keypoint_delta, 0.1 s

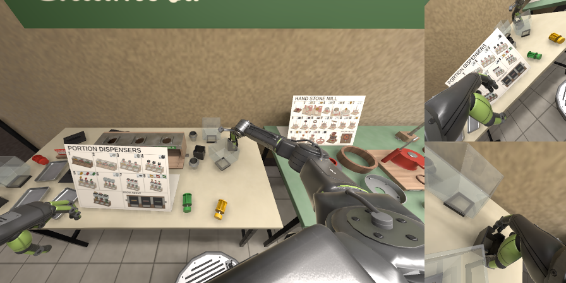R 130 619 622, 0 100 0, 1 0 100, 71, tips 15 4 125, 24 89 125, 6 89 126, -10 40 66, -22 39 59. L -393 422 96, 0 100 0, -24 0 -97, 59, tips 15 -10 125, 24 -84 125, 6 -84 126, -10 -40 66, -22 -39 60. Base. Head -21 45. Camera 675, 0 71 71, 100 0 0

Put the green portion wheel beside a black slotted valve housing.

R499463500502500496500500505t500500500i500500500m500501500r500500499l500500500 L500500500501500504499500495t500500500i500499500m500500500r500500499l500500500 B500500500
